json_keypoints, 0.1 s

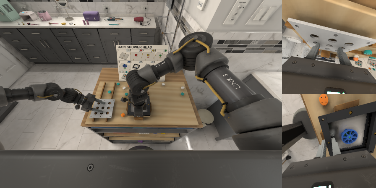R 377 14 80, 0 0 -100, 100 -1 0, 19. L 439 279 42, -1 -71 -70, 100 0 0, 58. Base. Head 0 54. Camera 123 1 647, 58 0 -81, 0 -100 0
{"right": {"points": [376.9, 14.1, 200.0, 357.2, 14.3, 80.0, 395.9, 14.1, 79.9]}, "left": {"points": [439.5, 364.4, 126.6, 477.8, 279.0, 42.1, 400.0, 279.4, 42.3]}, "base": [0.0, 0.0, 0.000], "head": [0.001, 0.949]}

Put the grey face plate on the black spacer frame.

{"right": {"points": [376.5, 13.8, 194.3, 366.4, 13.6, 74.3, 386.4, 13.4, 74.3]}, "left": {"points": [439.3, 364.2, 126.5, 472.9, 278.9, 41.9, 404.9, 279.1, 42.1]}}
